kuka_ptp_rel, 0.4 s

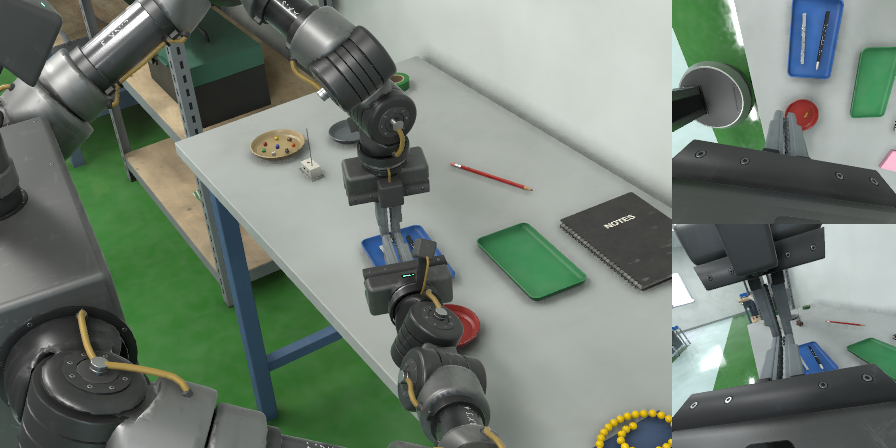R joints 64 26 -95 102 11 0 64, 527 97 165, 26 97 0, 97 -26 0, 5. L joints 121 6 -126 98 -62 24 -108, 533 120 176, 3 12 -99, 97 -26 0, 5. Torso joints 694. Camera 97 -921 977, 27 78 -57, 91 -40 -11

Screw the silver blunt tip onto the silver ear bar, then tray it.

R: PTP_REL {A1 -0.06, A2 0.01, A3 -0.01, A4 -0.07, A5 0.00, A6 0.12, A7 -0.01}
R: GRIP(4.9)
L: PTP_REL {A1 0.10, A2 -0.02, A3 0.10, A4 0.12, A5 -0.05, A6 0.05, A7 0.15}
L: GRIP(21.9)
